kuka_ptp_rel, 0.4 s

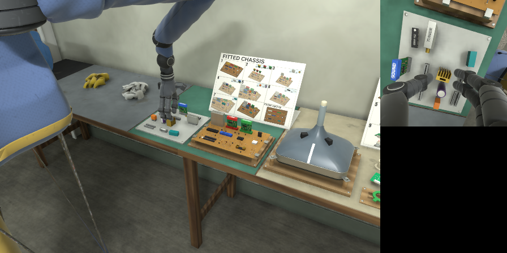R joints 88 4 -124 87 -55 0 -28, 716 98 832, 0 1 -100, -93 -36 0, 45, tips 0 -34 177, 15 33 178, -15 33 178. Torso joints 869. Base. Camera -98 -829 1520, 60 60 -53, 67 -74 -6

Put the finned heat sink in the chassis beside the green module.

PTP_REL {A1 -1.23, A2 -0.71, A3 -0.83, A4 -1.41, A5 0.50, A6 -0.81, A7 -1.17}
GRIP(45.1)
